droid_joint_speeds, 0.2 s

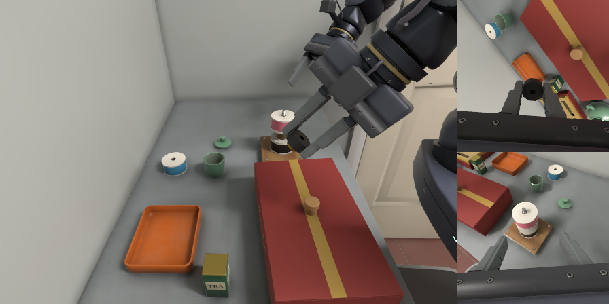R joints 17 -1 -1 124 43 35 83, 430 -227 151, 56 48 -67, 65 -76 0, 78. L joints -35 12 -4 113 -53 40 113, 478 81 202, 63 -5 -78, -59 61 -52, 30. Torso joints 419. Base. Camera 528 408 415, 13 -80 -58, -99 -11 -6

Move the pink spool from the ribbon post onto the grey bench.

[-0.29, 0.44, 0.28, -0.21, 0.02, -0.39, 0.22, 0.29, 0.22, -0.48, -0.20, 0.50, -0.54, -0.66, -0.20, 1.00, 0.000, 0.000, 0.000, 0.00]
